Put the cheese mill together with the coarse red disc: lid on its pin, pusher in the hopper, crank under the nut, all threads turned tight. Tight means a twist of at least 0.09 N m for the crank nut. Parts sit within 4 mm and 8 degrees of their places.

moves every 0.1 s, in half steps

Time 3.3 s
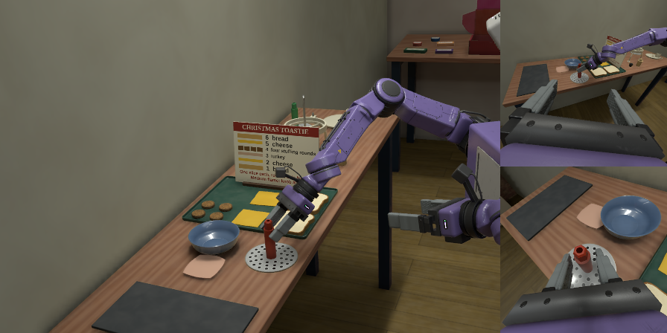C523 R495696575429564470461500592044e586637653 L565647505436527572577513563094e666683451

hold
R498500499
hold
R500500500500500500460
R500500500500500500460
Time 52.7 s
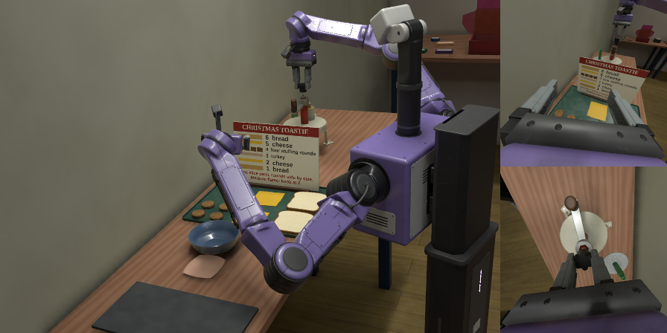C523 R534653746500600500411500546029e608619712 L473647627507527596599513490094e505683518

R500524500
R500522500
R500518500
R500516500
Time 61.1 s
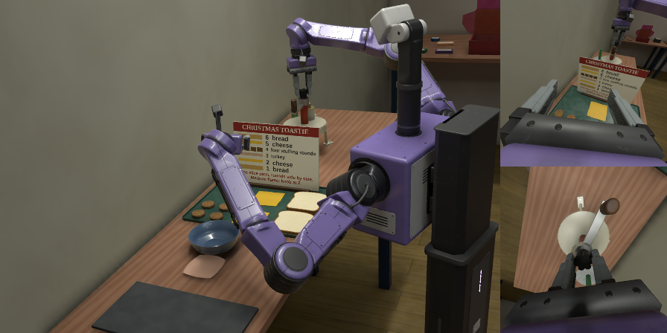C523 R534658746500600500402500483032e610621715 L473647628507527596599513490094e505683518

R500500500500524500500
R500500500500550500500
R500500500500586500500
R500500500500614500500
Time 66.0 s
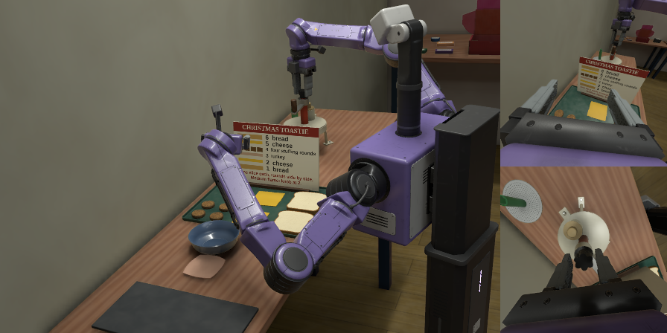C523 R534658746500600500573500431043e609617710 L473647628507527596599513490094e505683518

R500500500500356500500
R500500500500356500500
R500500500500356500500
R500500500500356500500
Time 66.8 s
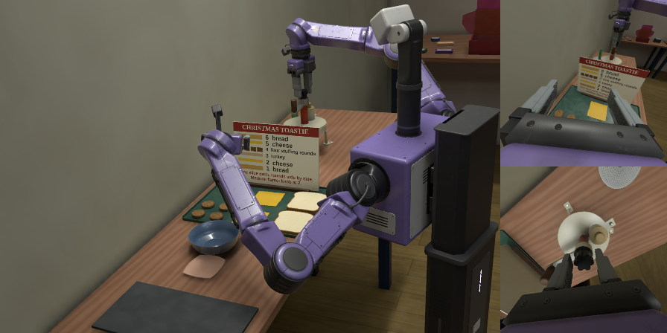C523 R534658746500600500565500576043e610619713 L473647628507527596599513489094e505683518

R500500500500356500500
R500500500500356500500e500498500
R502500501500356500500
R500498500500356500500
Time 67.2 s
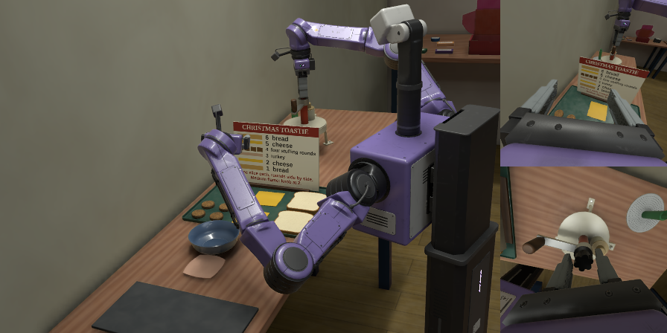C523 R534658746500600500489500599043e610620713 L473647628507527596599513489094e505683518

R500498500500356500500
R500500500500358500500
R502500501500358500500
R500500500500360500500
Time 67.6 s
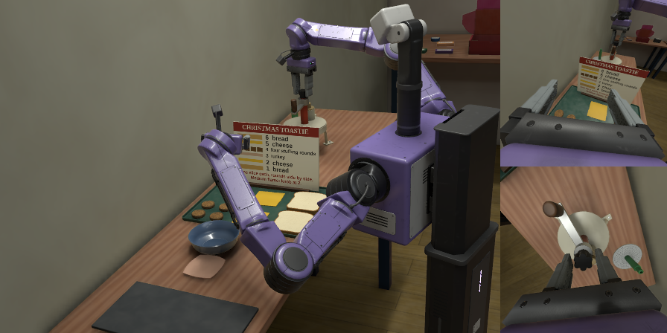C523 R534658746500600500421500561043e610620714 L473647628507527596599513489094e505683518

R500500500500372500500
R500500500500392500500
R500500500500422500500
R500500500500448500500
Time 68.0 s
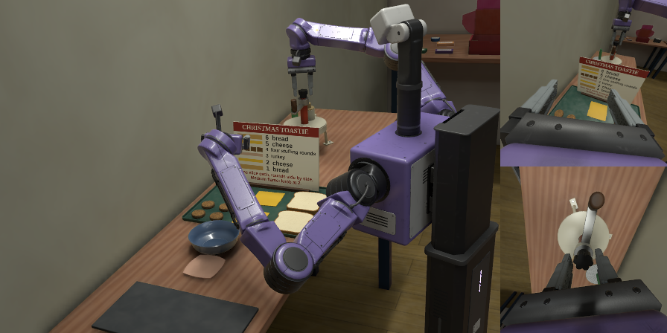C523 R534658746500600500400500501043e610621715 L473647628507527596599513490094e505683518

R501500498500472500500
hold
hold
R500500500500500500460
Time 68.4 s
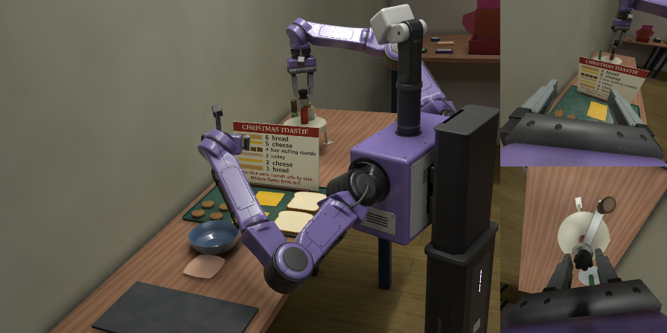C523 R534658746500600500401500489043e610621715 L473647628507527596599513490094e505683518

R500500500500500500460
R500500500500500500466
hold
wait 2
R500500500500522500500
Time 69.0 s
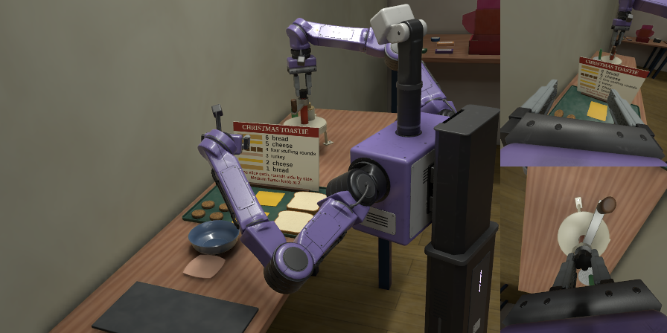C523 R534658746499600500401499489029e610621715 L473647628507527596599513489094e505683518

R500500500500548500500
R500500500500584500500
R500500500500612500500
R500500500500630500500
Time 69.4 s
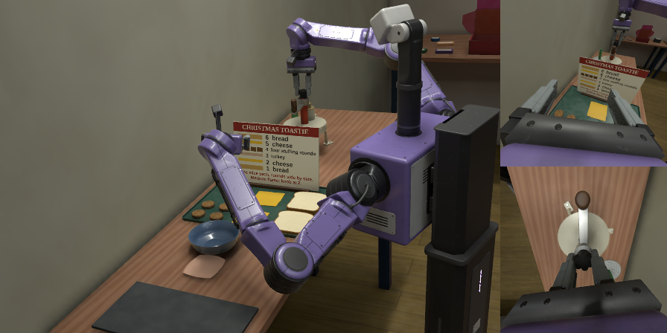C523 R534658746500600500407499536029e610621715 L473647628507527596599513490094e505683518

R500500500500638500500e495494491
R500500500500640500500
R500500500500640500500
R500500500500640500500
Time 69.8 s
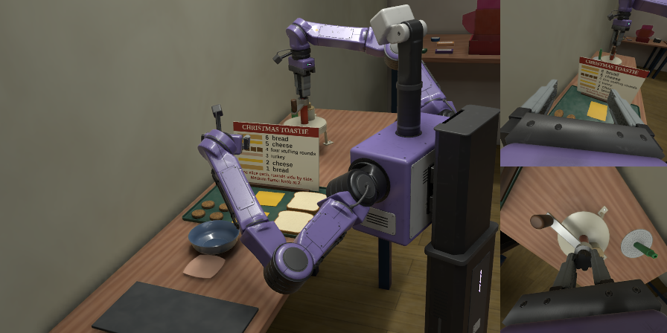C523 R534658746500600500459500591029e610620714 L473647627507527596599513490094e505683518

R500500500500640500500
R500500500500642500500
R500500500500642500500
R500500500500642500500
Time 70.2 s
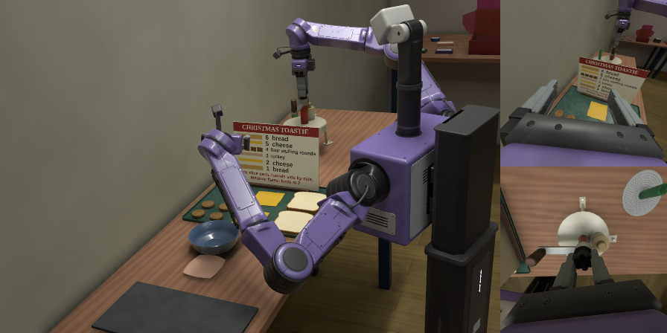C523 R534658746500600500537500593029e610620713 L473647628507527596599513490094e505683518

R500500500500640500500
R500500500500640500500e499492491
R500500500500640500500
R500500500500642500500
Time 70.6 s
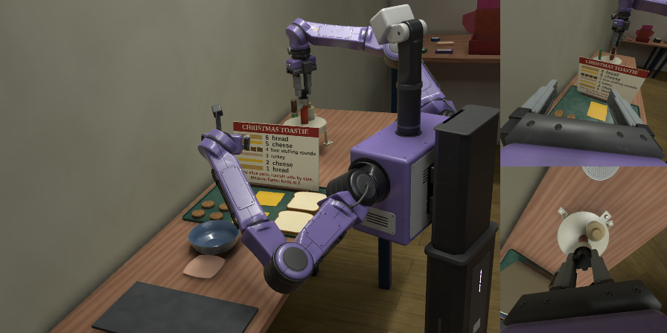C523 R534658746500600500592500539029e609619712 L473647628507527596599513490094e505683518

R500500500500642500500
R500500500500642500500
R500500500500640500500
R500500500502640501500
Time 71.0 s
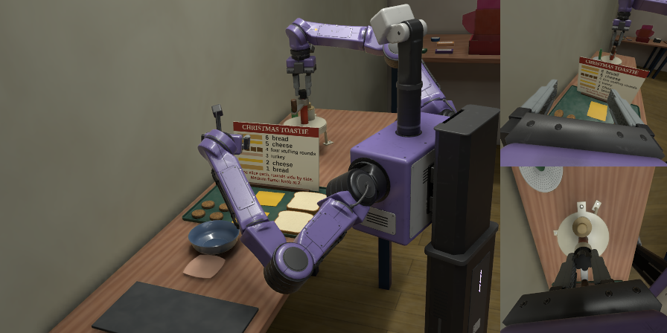C523 R534658746500600500592500461029e609618711 L473647628507527596599513489094e505683518

R500500500502640501500
R500500500500642500500e496492488
R500500500500642500500
R500500500500640500500
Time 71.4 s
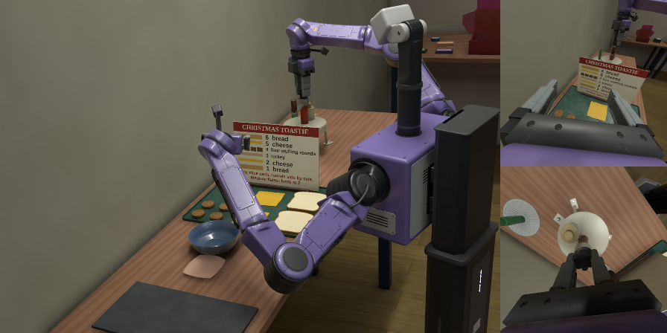C523 R534658746500600499546499411029e609617710 L473647628507527596599513489094e505683518

R500500500500640500500
R500500500500640500500
R500500500500638500500
R500500500501624498500
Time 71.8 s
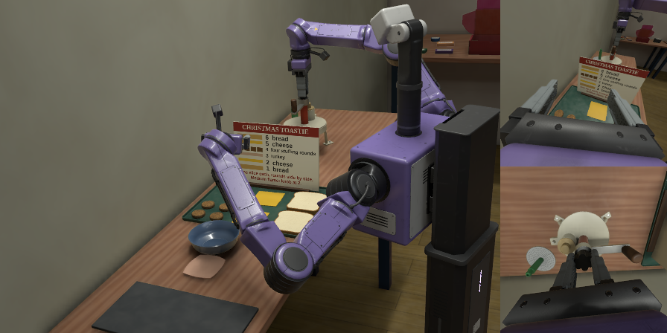C523 R534658746500600499461499408029e608616709 L473647628507527596599513490094e505683518

R500500500501606498500
R500500500500578500500
R500500500500552500513
hold
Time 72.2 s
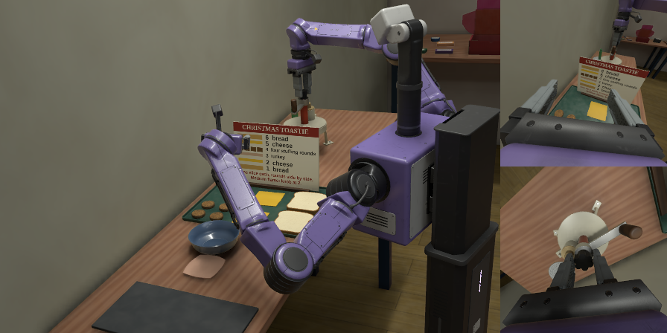C523 R534658746500600500426499433042e608615708 L473647627507527596599513490094e505683518

R500500500501512498500
hold
hold
hold
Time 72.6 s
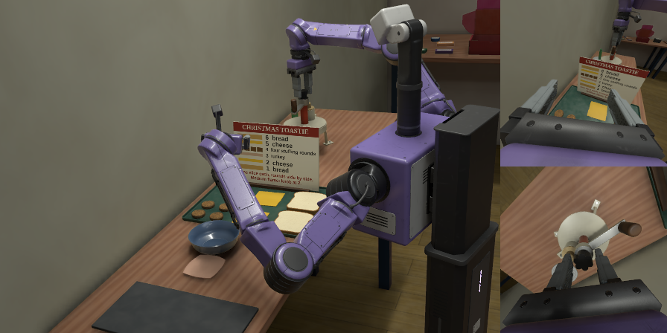C523 R534658746500600500424500436042e608615707 L473647627507527596599513490094e505683518

R500500500500478500500
R500500500500452500500
R500500500500416500500
R500500500500388500500
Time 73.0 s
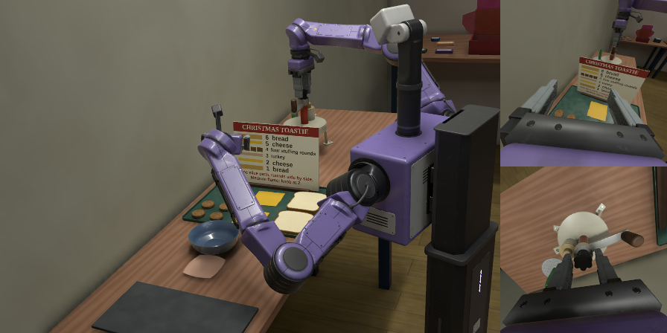C523 R534658745500600500446500416042e608616708 L473647628507527596599513490094e505683518

R501500503500370500500
R502500501500362500500
R502500501500360500500e502504505
R500500500500358500500
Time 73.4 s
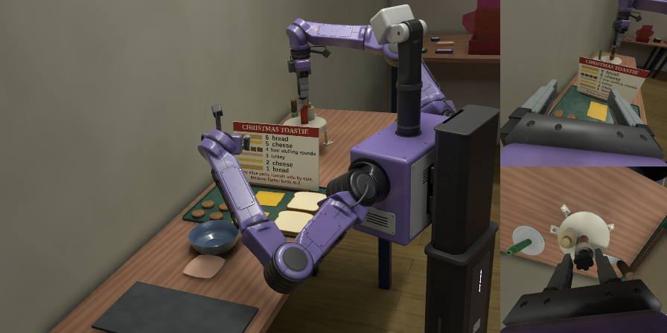C523 R534659746500600500519500402042e609617710 L473647628507527596599513489094e505683518

R500500500500358500500
R500500500500358500500
R500500500500360500500
R500500500500360500500
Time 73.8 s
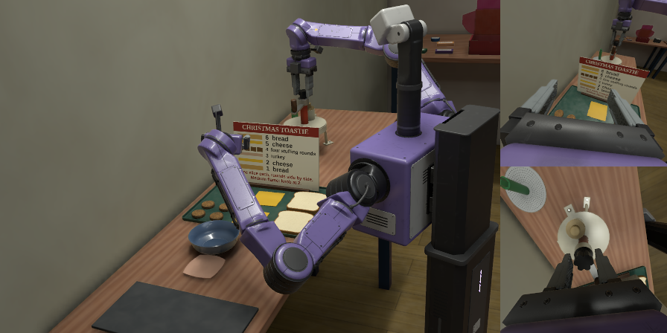C523 R534659746500600500578500437042e609618711 L473647628507527596599513490094e505683518

R500500500500360500500
R500500500500358500500
R500500500500358500500
R500498500500358500500
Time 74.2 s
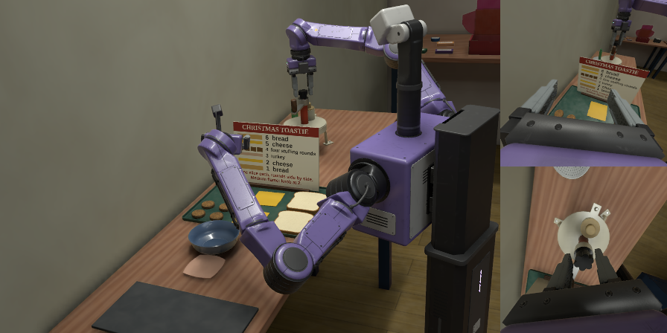C523 R534659746500600500599500512042e609619712 L473647628507527596599513490094e505683518

R500500500500360500500
R500500500500360500500
R500500500500360500500
R500500500500360500500
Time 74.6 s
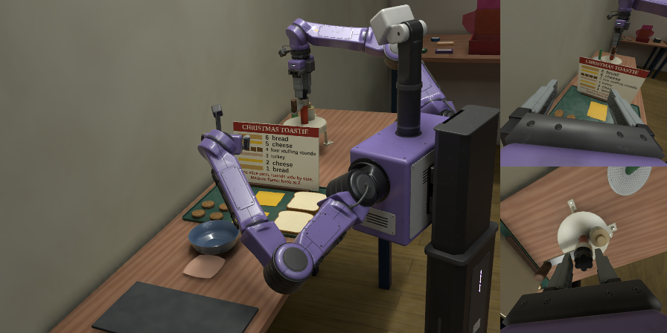C523 R534659746500600500553500585042e610620713 L473647628507527596599513489094e505683518

R500500500500358500500e502498501
R502500501500358500500
R502500501500358500500
R500498500500360500500
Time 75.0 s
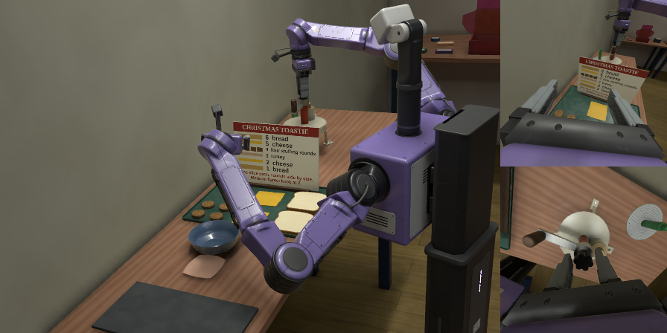C523 R534659746500600500476500597042e610620714 L473647627507527596599513490094e505683518

R500500500500360500500
R500500500500362500500
R500500500500376500500
R500500500500394500500
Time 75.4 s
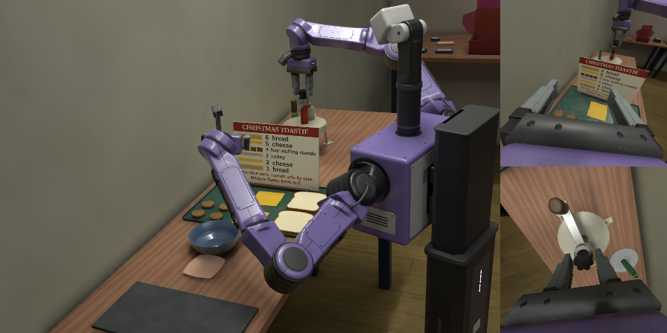C523 R534658746500600500416500555042e610620714 L473647628507527596599513489094e505683518

R500500500500424500500
R500500500500450500500
R500500500500472500500
hold
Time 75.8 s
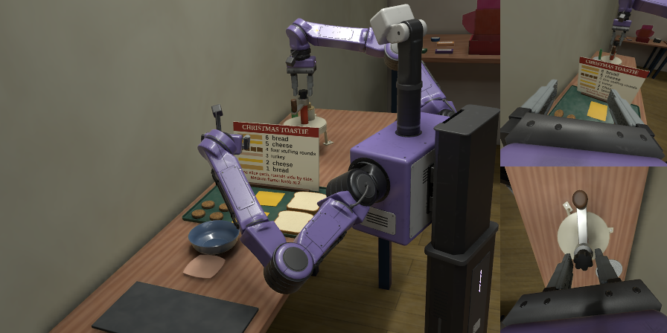C523 R534659746500600500404500528042e610621715 L473647628507527596599513490094e505683518

hold
R500500500500500500460
R500500500500500500460
R500500500500500500460
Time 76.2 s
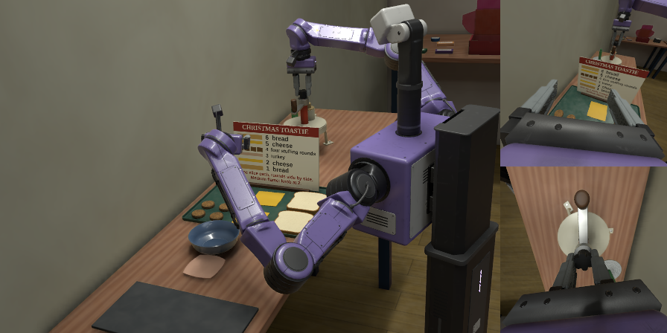C523 R534659746500600500404500528029e610621715 L473647627507527596599513489094e505683518

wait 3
R500500500500522500505
R500500500500546500500
R500500500500580500500
R500500500500604500500
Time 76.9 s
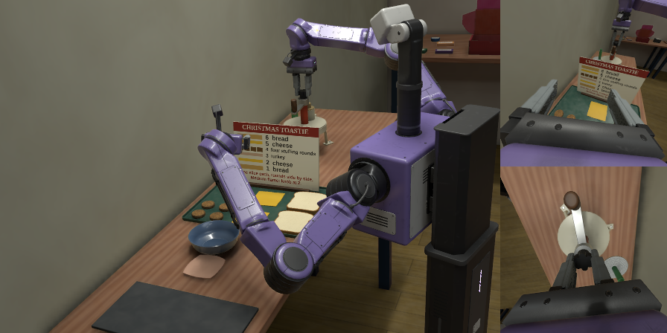C523 R534659746500600500409500541030e610621715 L473647628507527596599513489094e505683518

R500500500500620500500
R500500500500628500500e497494492
R500500500500630500500
R500500500500632500500
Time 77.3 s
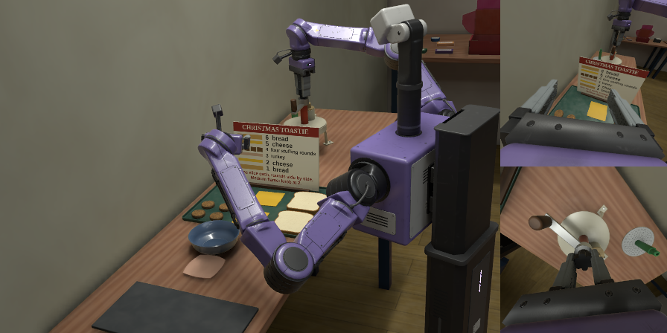C523 R534659746500600500454500589030e610620714 L473647628507527596599513490094e505683518

R500500500500632500500
R500500500500632500500
R500500500500632500500
R500500500500632500500
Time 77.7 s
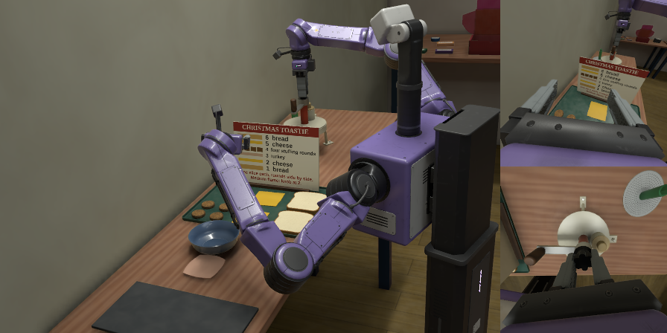C523 R534659746500600500526500597030e610620713 L473647627507527596599513490094e505683518

R500500500500632500500
R499500502500632500500
R499500502500632500500e497494490
R499500502500630500500
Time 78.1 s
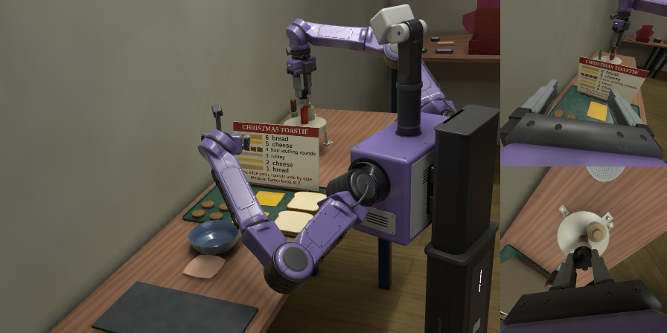C523 R534659746500600500584500554030e609619713 L473647627507527596599513490094e505683518

R500500500500622500500
R501500498500610500490
R501500498500584500490
R500500500500560500490
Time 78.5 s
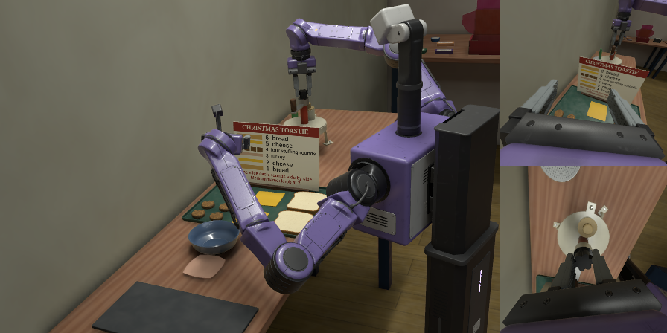C523 R534659745500600500600500493033e609618712 L473647627507527596599513490094e505683518

hold
hold
R500500500500512500500
hold
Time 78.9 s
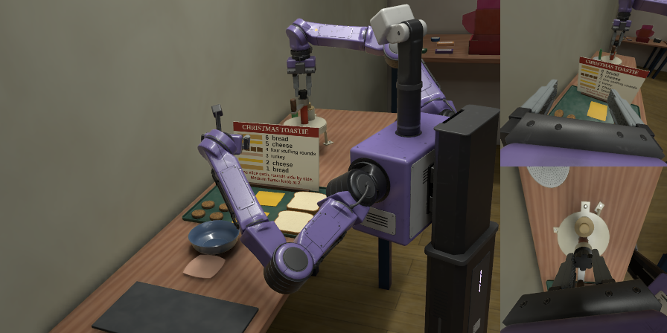C523 R534659746500600500598500481032e609618712 L473647627507527596599513490094e505683518

hold
hold
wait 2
R500500500500506500519
hold
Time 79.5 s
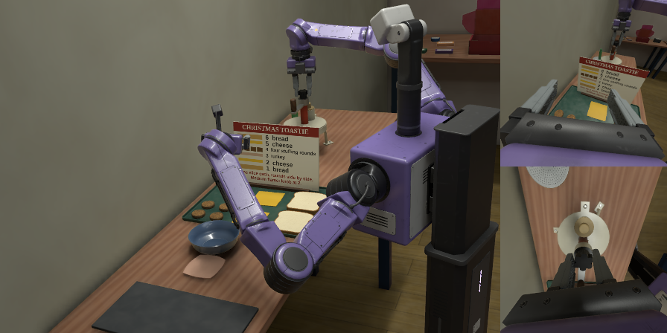C523 R534659746500600500598500480034e609618712 L473647628507527596599513489094e505683518

hold
hold
R502488501500502500503
R503468497
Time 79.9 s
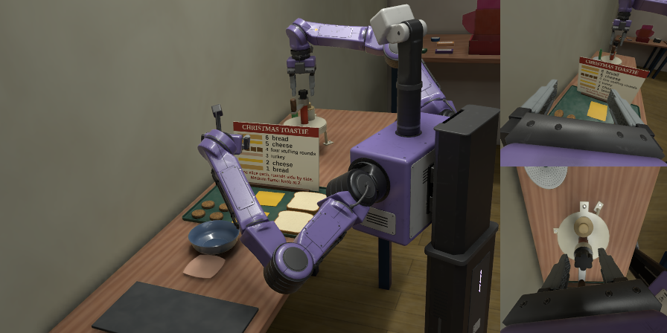C523 R534658746500600500597500478053e609618712 L473647628507527596599513489094e505683518

R510438491500502500507
R523410481
R540404465500500500507
R562414448
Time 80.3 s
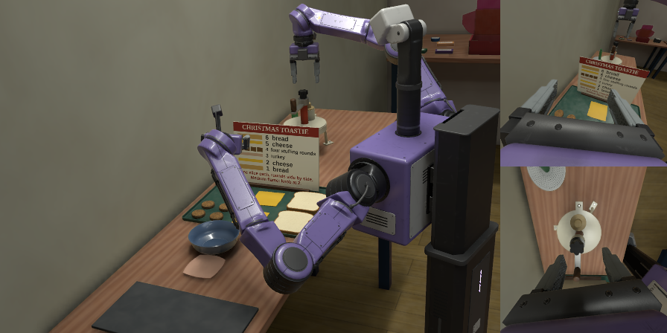C523 R538645742500600500597500477067e610615708 L473647628507527596599513489094e505683518

R569438442
R564458449
R546476463
R525490480
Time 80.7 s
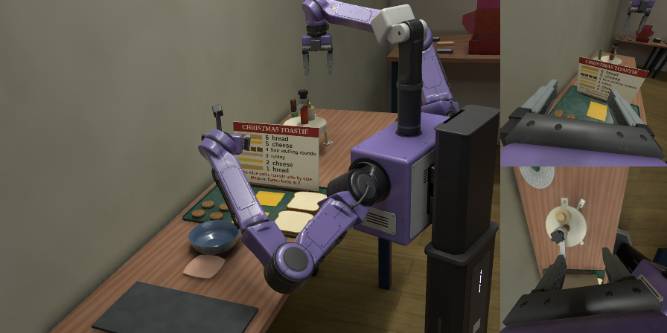C523 R548637734500600500597500477067e621609704 L473647627507527596599513489094e505683518

R510498491501500498503
R503500499
hold
hold
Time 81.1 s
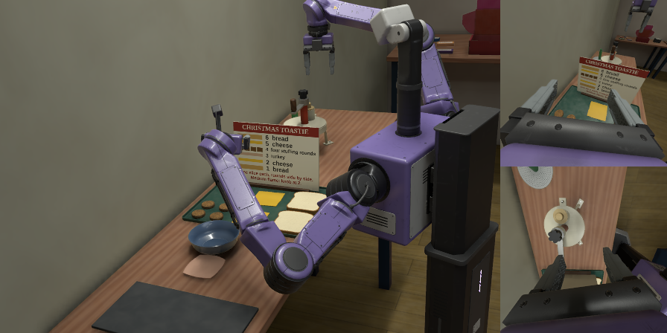C523 R548637734500600501597500477070e622609704 L473647628507527596599513489094e505683518

R500500500
hold
hold
hold
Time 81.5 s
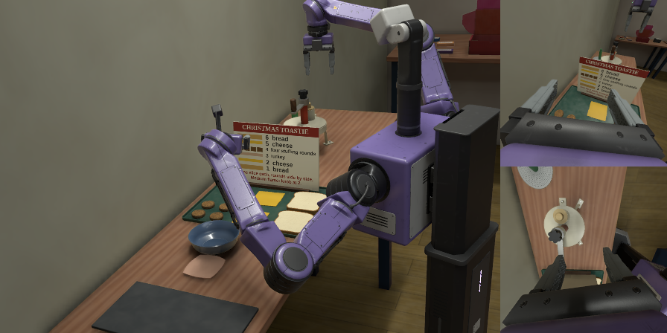C523 R548637734500600500597500477070e622609704 L473647628507527596599513490094e505683518

hold
hold
hold
hold
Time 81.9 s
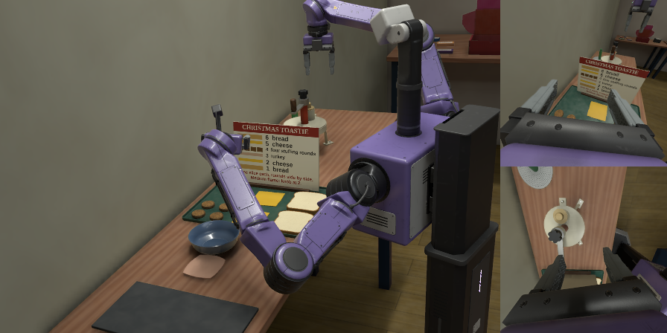C523 R548637734500600500597500477070e622609704 L473647628507527596599513490094e505683518

done
